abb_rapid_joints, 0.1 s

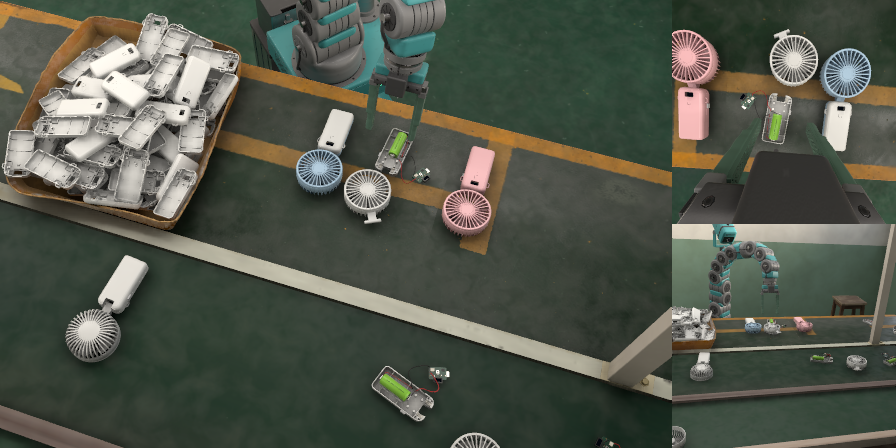R joints -4 1 5 18 -21 31 45, 494 -94 826, 19 -20 -96, -71 -71 1, 66. Torso joints 215. Camera 1127 -519 1922, -41 20 -89, 46 89 -1
MoveAbsJ [-4.0,1.0,4.7,18.3,-21.2,30.9,44.7], vmax, fine, tool0;
g_MoveTo 66.1;
Set_torso [215.2];

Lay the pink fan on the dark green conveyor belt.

MoveAbsJ [-5.4,1.4,2.3,18.6,-19.4,29.2,47.7], vmax, fine, tool0;
